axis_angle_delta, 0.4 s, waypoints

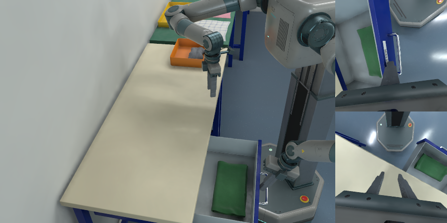R 395 -51 973, 0 0 -100, 13 99 0, 50. L 326 387 766, 34 -18 -92, -82 42 -38, 0. Base. Camera 859 1164 1949, -15 -75 -64, -97 25 -6

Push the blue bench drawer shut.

right position: 0.1 -0.1 -0.1; rotation: -0.43 0.78 -0.44 0.1
left position: 9.8 -4.9 -0.2; rotation: -0.47 -0.88 -0.01 9.4
